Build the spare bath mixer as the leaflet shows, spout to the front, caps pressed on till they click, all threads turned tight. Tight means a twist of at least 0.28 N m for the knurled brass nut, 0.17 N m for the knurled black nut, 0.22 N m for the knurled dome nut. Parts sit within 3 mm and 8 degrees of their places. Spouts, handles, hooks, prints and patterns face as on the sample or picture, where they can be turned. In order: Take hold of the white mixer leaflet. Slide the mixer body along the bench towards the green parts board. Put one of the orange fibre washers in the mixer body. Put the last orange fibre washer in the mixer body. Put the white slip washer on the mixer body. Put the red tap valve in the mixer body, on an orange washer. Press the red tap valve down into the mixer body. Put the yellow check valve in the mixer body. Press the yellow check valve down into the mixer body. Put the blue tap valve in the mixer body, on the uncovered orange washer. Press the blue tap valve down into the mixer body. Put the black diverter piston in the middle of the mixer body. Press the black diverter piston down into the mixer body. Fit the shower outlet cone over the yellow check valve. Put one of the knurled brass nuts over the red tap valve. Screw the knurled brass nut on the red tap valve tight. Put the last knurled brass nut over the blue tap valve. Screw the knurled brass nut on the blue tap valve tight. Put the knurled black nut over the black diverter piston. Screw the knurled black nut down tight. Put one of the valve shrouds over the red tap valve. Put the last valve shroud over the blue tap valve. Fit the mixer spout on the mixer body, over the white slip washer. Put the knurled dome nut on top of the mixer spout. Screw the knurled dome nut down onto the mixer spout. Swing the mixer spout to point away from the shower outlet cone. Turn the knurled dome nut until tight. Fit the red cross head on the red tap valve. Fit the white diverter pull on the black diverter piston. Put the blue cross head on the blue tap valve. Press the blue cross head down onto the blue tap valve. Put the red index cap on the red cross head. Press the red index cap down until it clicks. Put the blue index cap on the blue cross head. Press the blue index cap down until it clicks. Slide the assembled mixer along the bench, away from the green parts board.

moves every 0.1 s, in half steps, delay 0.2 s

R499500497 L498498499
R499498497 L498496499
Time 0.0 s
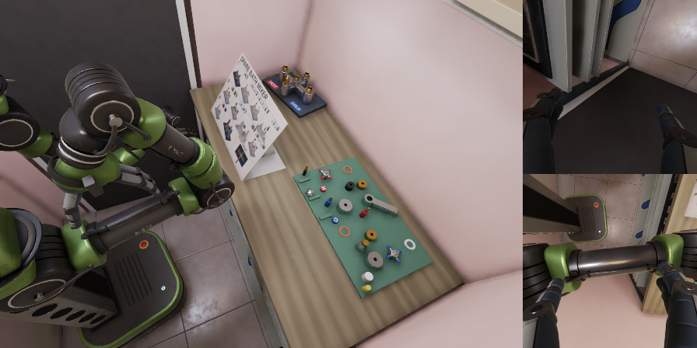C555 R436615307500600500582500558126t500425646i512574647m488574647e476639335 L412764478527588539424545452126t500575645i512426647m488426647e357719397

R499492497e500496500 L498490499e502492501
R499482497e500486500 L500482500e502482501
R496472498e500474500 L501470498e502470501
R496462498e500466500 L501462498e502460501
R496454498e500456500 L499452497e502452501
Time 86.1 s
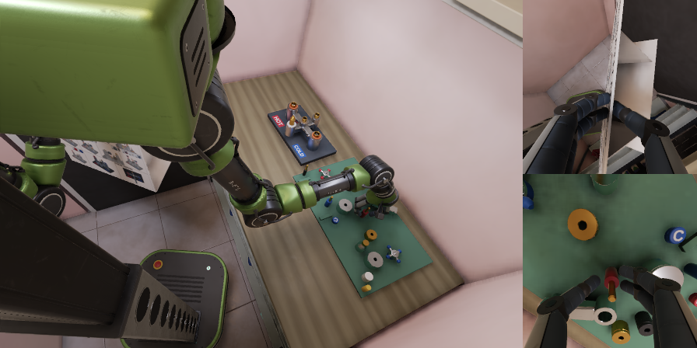C555 R608694348500600500403500524026t500478646i512521647m488521647e509645325 L369650401471596497536513592000t500507644i512494646m488493646e367651322

Rt500506500i500495500m500494500
Rt500506500i500495500m500494500
Rt500501500i500498500m500497500
Rt500506497i500495498m500496498
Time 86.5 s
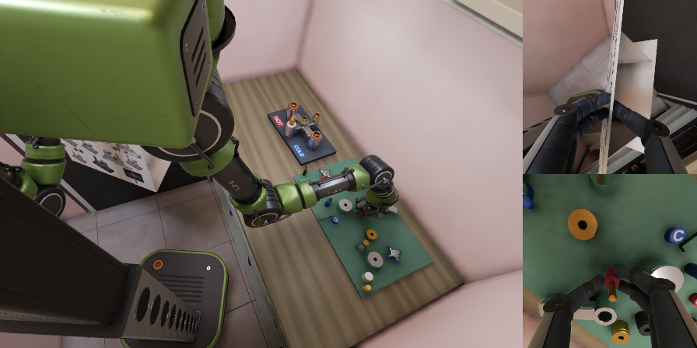C555 R608694348500600500403500524014t500485646i512516647m488515647e509645325 L369650401471596497536513592000t500507644i512494646m488493646e367651322

Rt500512494i500491496m500492496
Rt500516492i500488495m500488495
Rt500514493
Ri500488495
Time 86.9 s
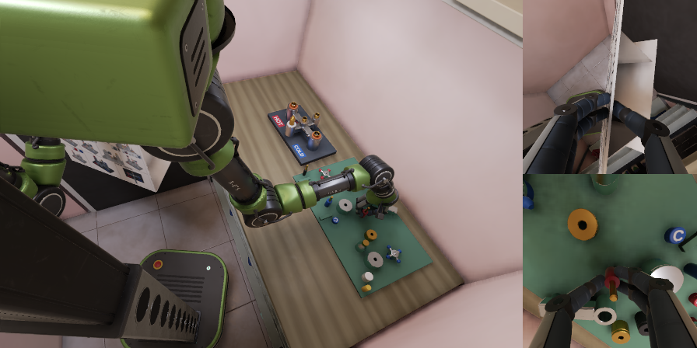C555 R608694348500600500403500524010t500487645i512514647m488514647e509645325 L369650401471596497536513592000t500507644i512494646m488493646e367651322

R497498498m500488495
Rt500513495
hold
hold
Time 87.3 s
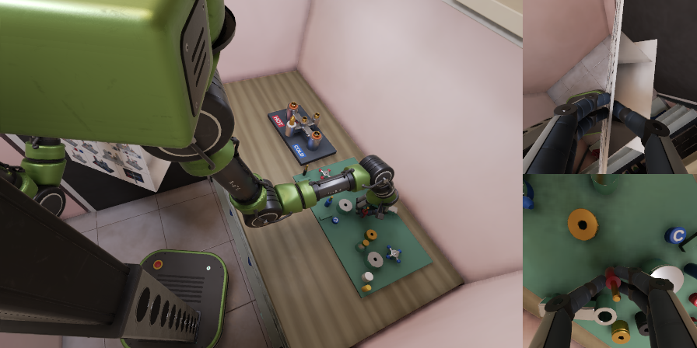C555 R608695348500600500403500524009t500488644i512514647m488513646e508645325 L369650401471596497536513592000t500507644i512494646m488493646e367651322

R498468503
R498440516
R498424558500498500500
R496430605500496503500
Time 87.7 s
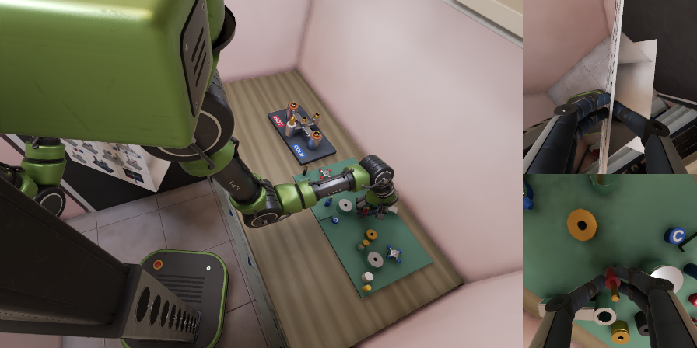C555 R608694348500600500403500524009t500487645i512514646m488513646e508645325 L369650401471596497536513592000t500507644i512494646m488493646e367651322

R489442645499494504500
R482448662499494504500
R472452669499494504500
R463454668500494503500
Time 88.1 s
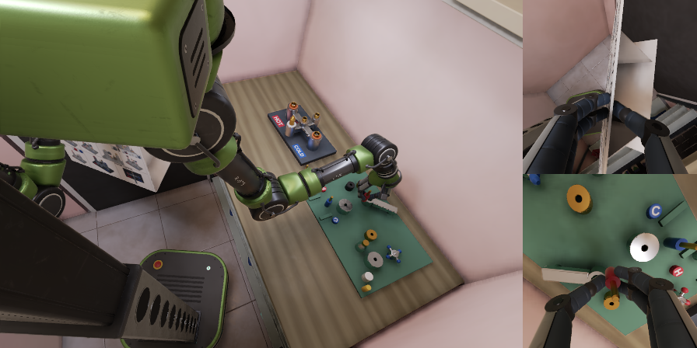C555 R607683362499600500403499522009t500487645i512514646m488513646e513642331 L369650401471596498536513592000t500507644i512494646m488493646e367651322

R453458668500492503500
R445462665500492503500
R435464662502492504500
R427468659502494504500
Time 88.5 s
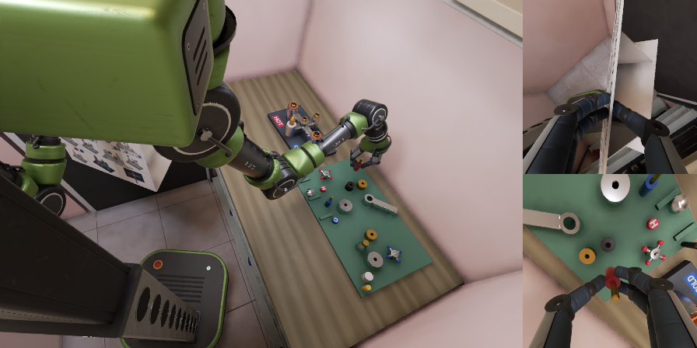C555 R601675394497600499402497518009t500487645i512514646m488513646e518635348 L369650401471596498536513592000t500507644i512494646m488493646e367651322

R419470656502494504500
R412474653499494504500
R405476649499494504500
R396480644500494503500
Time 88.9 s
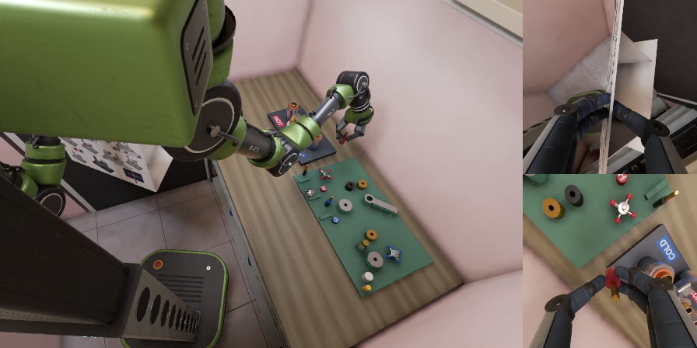C555 R591670418495600500401495515009t500487645i512514646m488513646e518630358 L369650401471596497536513592000t500507644i512494646m488493646e367651322

R388482639500494503500
R381486634500494503500
R377490626502494504500
R379496617502494504500
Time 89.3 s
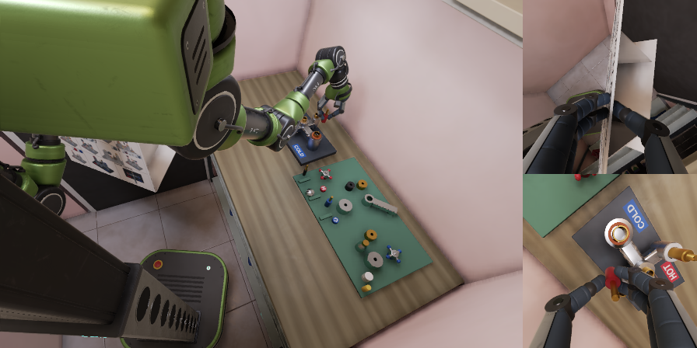C555 R572667445493600499401493511009t500487645i512514646m488513646e513619376 L369650401471596497536513592000t500507644i512494646m488493646e367651322

R396502593
R422508567500496503500
R454508536
hold
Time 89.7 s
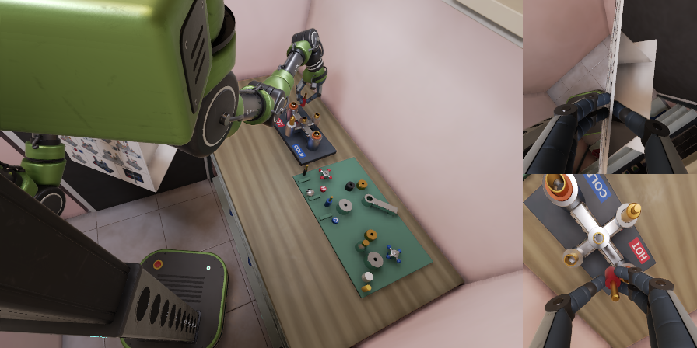C555 R553667464491600499401491508009t500487645i512514646m488513646e506610387 L369650401471596497536513592000t500507644i512494646m488493646e367651322

hold
hold
Rt500513495i500487495
hold
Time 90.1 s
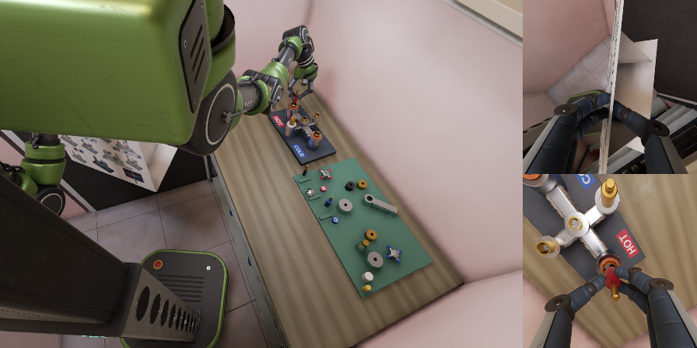C555 R549668468490600498401490507009t500487645i512514646m488513646e506608389 L369650401471596498536513592000t500507644i512494646m488493646e367651322

hold
hold
hold
hold
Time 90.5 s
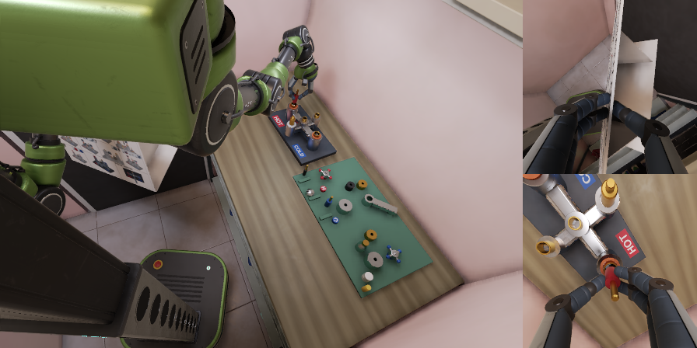C555 R549668468490600499401490507009t500487645i512514646m488513646e506608389 L369650401471596497536513592000t500507644i512494646m488493646e367651322

hold
R497504498499500494500
R496512499499500492500
R493520500
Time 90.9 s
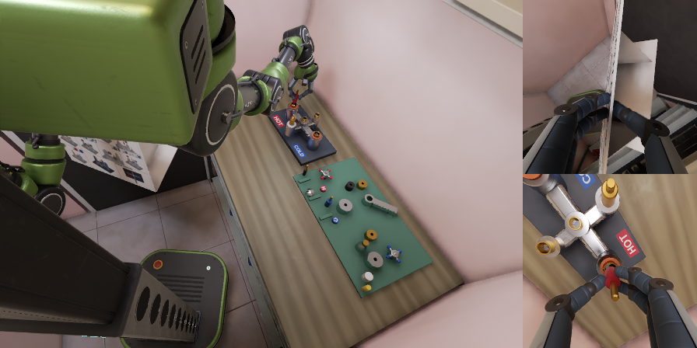C555 R549668468490600499401490507009t500487645i512514646m488513646e506608389 L369650401471596497536513592000t500507644i512494646m488493646e367651322

R494522498
R497514498
hold
hold
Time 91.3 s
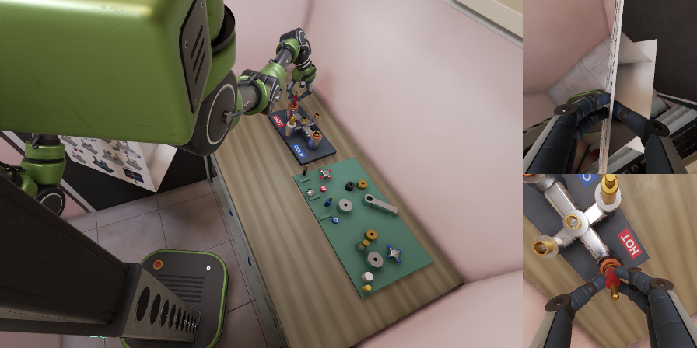C555 R549671468494600498400494507009t500487645i512514646m488513646e505608389 L369650401471596497536513592000t500507644i512494646m488493646e367651322

hold
R498508496
R498516496
R498524496
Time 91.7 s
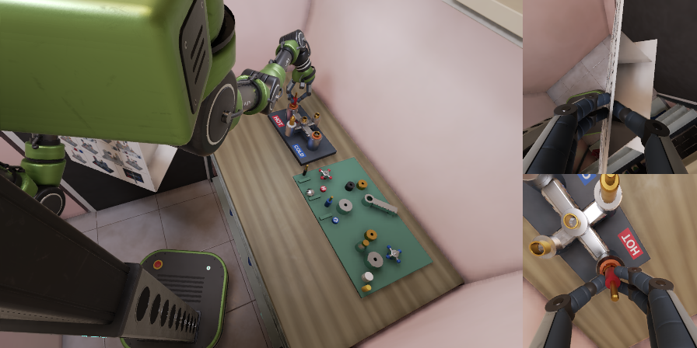C555 R549672468494600498400494507009t500487645i512514646m488513646e505608389 L369650401471596498536513592000t500507644i512494646m488493646e367651322

R500524497t500509496i500490496m500491497
R500518497t500503499i500496499m500497499
Rt500499500i500501500m500501500
Rt500498500i500503500m500503500
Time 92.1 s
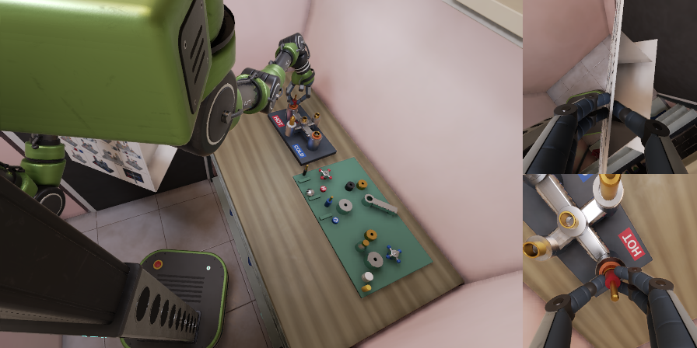C555 R549675468494600498400494507009t500487645i512514646m488513646e505607390 L369650401471596498536513592000t500507644i512494646m488493646e367651322

Rt500498500i500504501m500504501
Rt500497500i500505501m500505501
Rm500505502
Ri500506502m500506502
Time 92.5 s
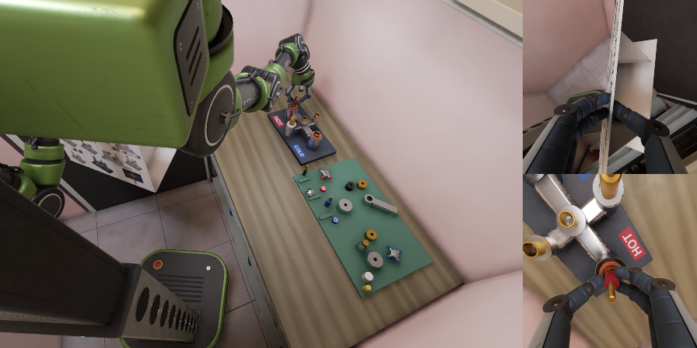C555 R549676468494600498400494507013t500484645i512515645m488514645e505606390 L369650401471596498536513592000t500507644i512494646m488493646e367651322

R496506495i500506502m500506502
R491490496500500497500i500507502m500507502
R484468496501500496500i500507502
R482440497503500492500i500503502m500504502
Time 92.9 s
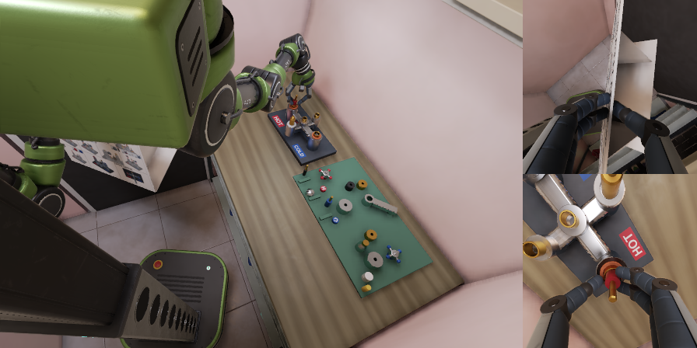C555 R549676468494600498400494507017t500482645i512517645m488516645e505607390 L369650401471596498536513592000t500507644i512494646m488493646e367651322

R486418495504500491500t500499500i500498500m500499500
R492418494503500492500
R496428495502500494500
R498454496501500496500
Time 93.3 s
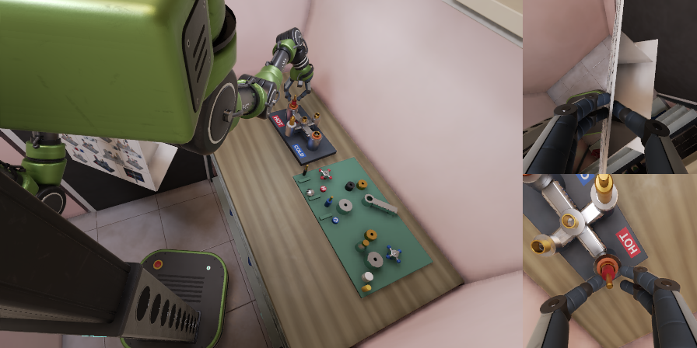C555 R547669468497600499400497507023t500482645i512521648m488521647e502612388 L369650401471596497536513592000t500507644i512494646m488493646e367651322

R498476499t500499500m500499500
hold
hold
hold
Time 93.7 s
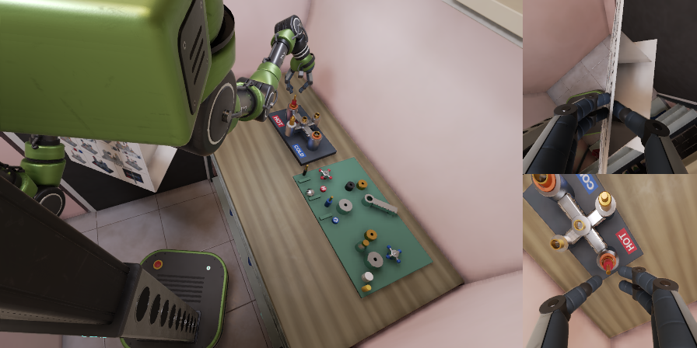C555 R547660468500600500400500507022t500481645i512520647m488519647e501613387 L369650401471596497536513592000t500507644i512494646m488493646e367651322

hold
R481496496
R466496495
R465498497
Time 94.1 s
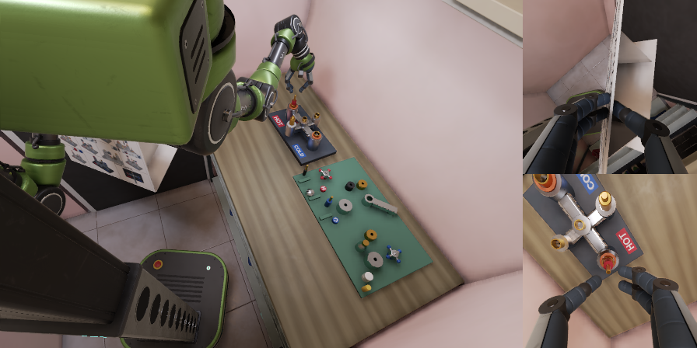C555 R547659468500600500400500507022t500480646i512520647m488519647e501613387 L369650401471596497536513592000t500507644i512494646m488493646e367651322

R478500496
R492510497
R498522496
R501530498
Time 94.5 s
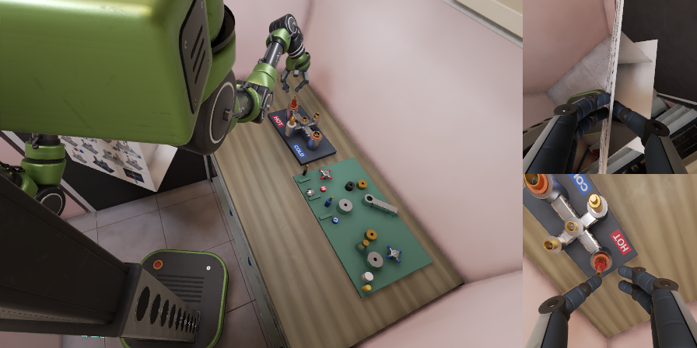C555 R542659468500600500400500507022t500480646i512520647m488519647e499614387 L369650401471596497536513592000t500507644i512494646m488493646e367651322

R502532497
R506530499
R506528499
R504520498
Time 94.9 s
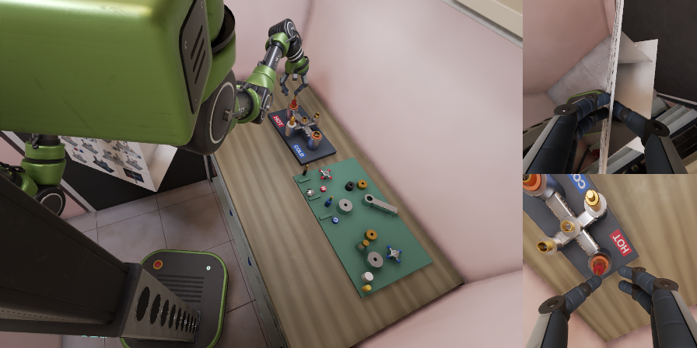C555 R542664468500600500400500507022t500480645i512520647m488519647e499615386 L369650401471596498536513592000t500507644i512494646m488493646e367651322

hold
R500514497500500503500
hold
Rt500497502
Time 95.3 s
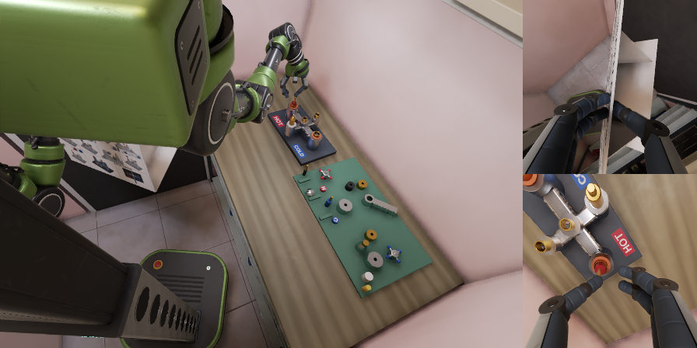C555 R543666468501600501400501507020t500482644i512520647m488519647e499614387 L369650401471596498536513592000t500507644i512494646m488493646e367651322

hold
R503500492t500496503
R513478485t500495503
R540468465499504502500 Lt500476486i500524485
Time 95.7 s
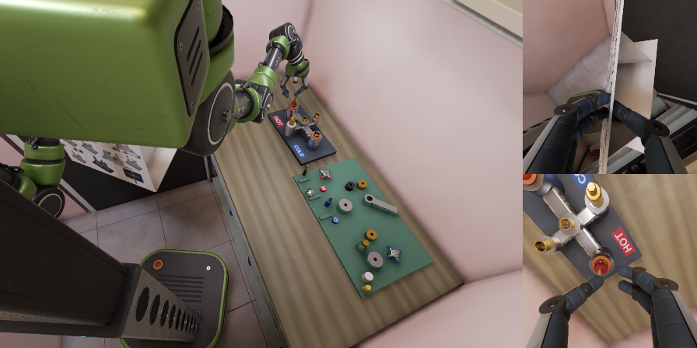C555 R543666468501600501400501507020t500482644i512520647m488519647e499614387 L369650401471596498536513592000t500507644i512494646m488493646e367651322

R578470436499506502500t500497501
R608482405500508500500t500501499
R623494387500508500500
R623502377500510500500t500502499
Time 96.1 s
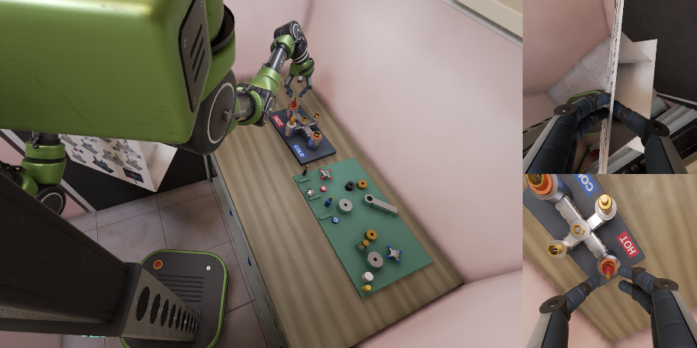C555 R551662462500600500400500509024t500478647i512520647m488519647e504618382 L369650401471596497536513592000t500507644i512494646m488493646e367651322

R620504374500510500500
R614508370500510500500
R608508364500510500500
R600508358500510500500
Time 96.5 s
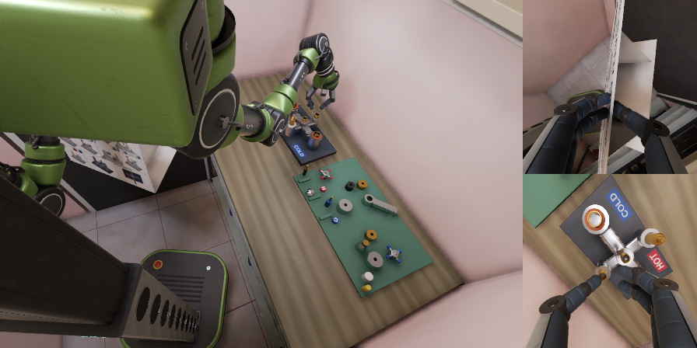C555 R569662445500600500401500514022t500480646i512520647m488519647e510623373 L369650401471596498536513592000t500507644i512494646m488493646e367651322

R595508351500510500500
R587510348500510500500
R581512346498510499500
R573512343498510499500
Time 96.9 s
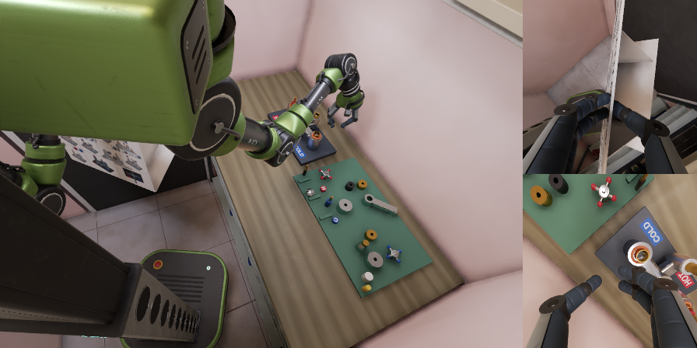C555 R589664419499600501402499520022t500480646i512520647m488519647e517631358 L369650401471596497536513592000t500507644i512494646m488493646e367651322

R564514339498510499500
R555514335500510500500
R549516333500510500500
R540518332500510500500
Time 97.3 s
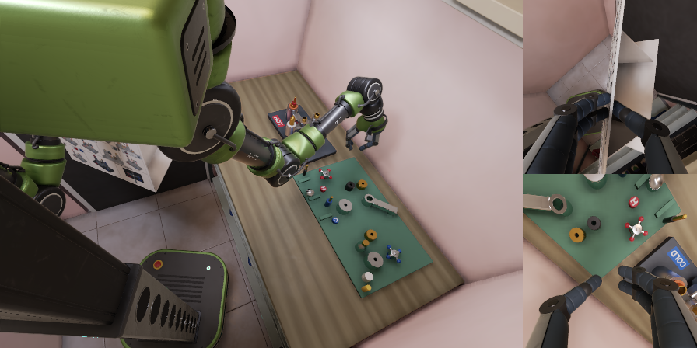C555 R600667397499600500403499525022t500480646i512520647m488519647e519634349 L369650401471596497536513592000t500507644i512494646m488493646e367651322

R532520329498510499500
R524520327498510499500
R514522327498510499500
R504522328501512498500
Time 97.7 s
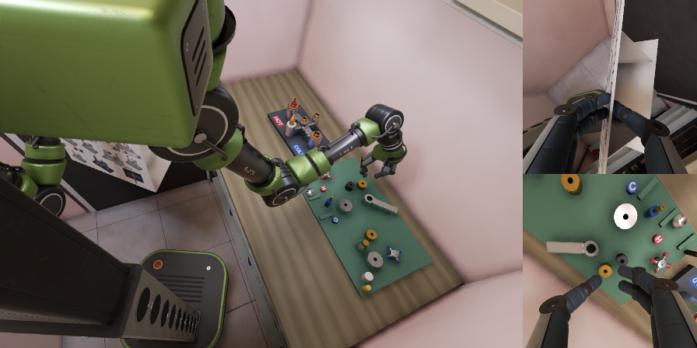C555 R608670369499600501405499531022t500480646i512520647m488519647e518639336 L369650401471596497536513592000t500507644i512494646m488493646e367651322

R495526326500512500500
R486526327500512500500
R478528329498510499500
R468530332498510499500
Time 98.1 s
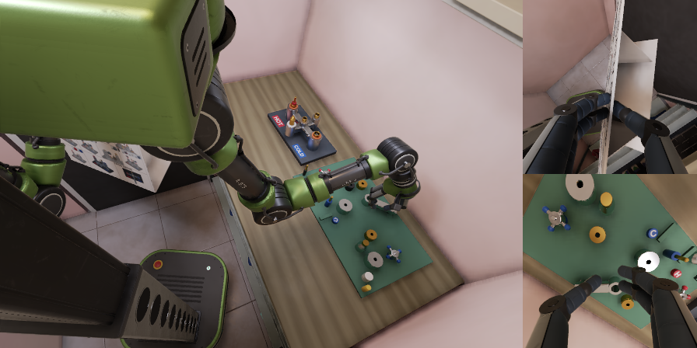C555 R610674337500600501407499537022t500480646i512520647m488519647e512644323 L369650401471596497536513592000t500507644i512494646m488493646e367651322

R458532332498512499500
R450532336500512500500
R443534343500512500500
R443534363500510500500
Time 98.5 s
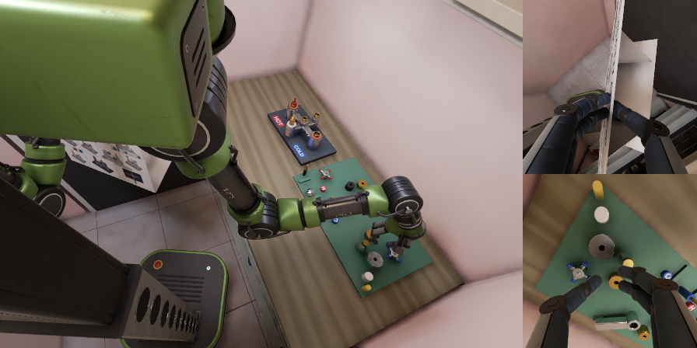C555 R606679312500600501409500542022t500480646i512520647m488519647e507646316 L369650401471596497536513592000t500507644i512494646m488493646e367651322

R451534393498508499500
R467526429
hold
hold
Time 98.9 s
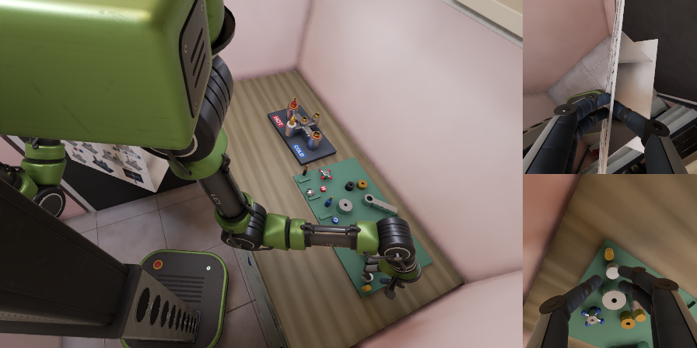C555 R597685289500600501412499548022t500480646i512520647m488519647e499648311 L369650401471596498536513592000t500507644i512494646m488493646e367651322

hold
R498500499
hold
hold
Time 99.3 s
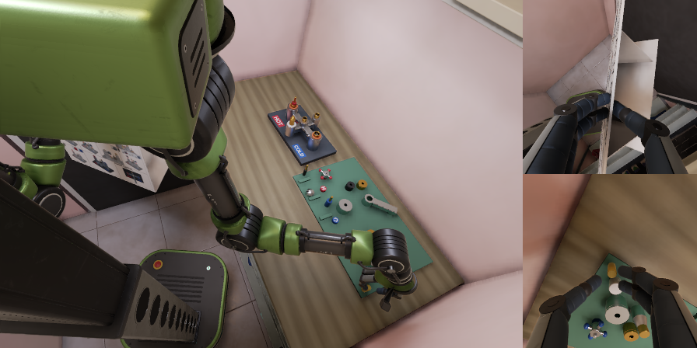C555 R595687285500600500413500548022t500480646i512520647m488519647e497649311 L369650401471596497536513592000t500507644i512494646m488493646e367651322

hold
hold
hold
R498500499
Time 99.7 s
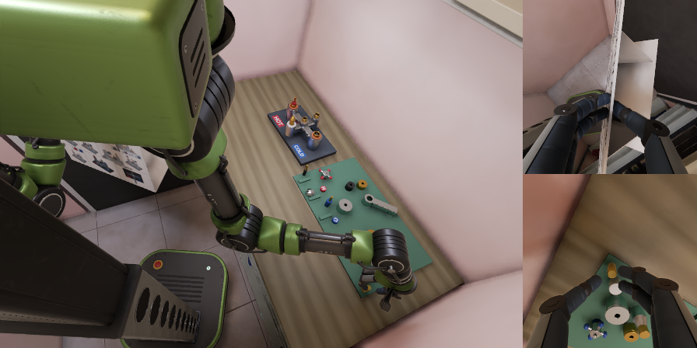C555 R595687285500600500413500549022t500480646i512520647m488519647e497649311 L369650401471596498536513592000t500507644i512494646m488493646e367651322

hold
hold
hold
hold
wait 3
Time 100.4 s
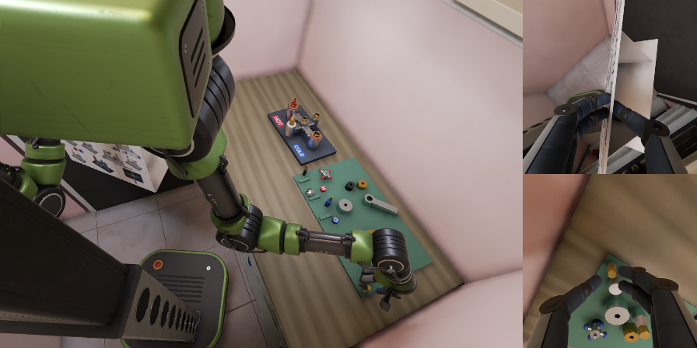C555 R595687285500600500413500549022t500480646i512520647m488519647e497649311 L369650401471596498536513592000t500507644i512494646m488493646e367651322

R497514500
R499528502502502501500
R497540500
R498538499
R498526499
